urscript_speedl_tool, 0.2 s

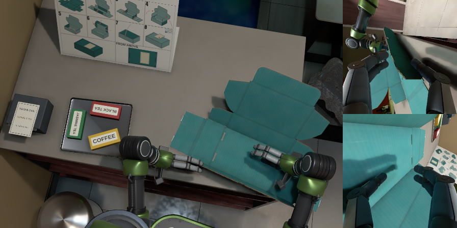R 308 1320 258, -70 60 39, -54 -80 28, 58, tips 0 -37 145, 12 38 147, -12 38 147. L 83 1305 216, 93 32 -18, -32 95 5, 48, tips 0 33 146, 12 -32 146, -12 -32 146. Base. Camera 1365, 0 96 29, 100 0 0

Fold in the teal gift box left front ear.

speedl(in_tool([0.000, 0.000, 0.000, 0.00, 0.00, 0.00]), a=5) # right
rq_move(69) # right
set_thumb([0.000, 0.000, 0.000]) # right
set_index([0.000, 0.000, 0.000]) # right
set_middle([0.000, 0.000, 0.000]) # right
speedl(in_tool([-0.004, 0.000, 0.007, 0.00, 0.00, 0.00]), a=5) # left
rq_move(157) # left
set_thumb([0.000, 0.000, 0.000]) # left
set_index([0.000, 0.000, 0.000]) # left
set_middle([0.000, 0.000, 0.000]) # left
set_base([0.000, 0.000, 0.00])
